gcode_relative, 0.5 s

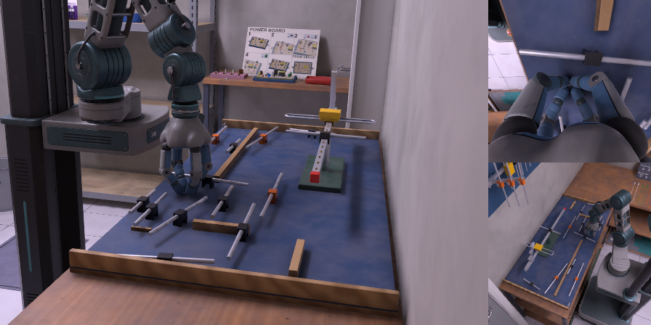R 348 -273 29, 2 -2 -100, 68 -74 3, 12, tips 0 -14 158, 16 0 158, 0 17 159, -16 0 158. Base. Camera 696 -1388 445, -18 94 -29, 98 20 3

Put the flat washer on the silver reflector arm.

G91 G1 X0.0 Y0.0 Z0.0 A0.0 B0.0 C0.0 S0.0
M100 (thumb) 0.0 33.1 -16.6
M100 (index) 6.8 0.0 5.8
M100 (middle) 0.0 5.7 4.7
M100 (ring) -7.1 0.0 5.8
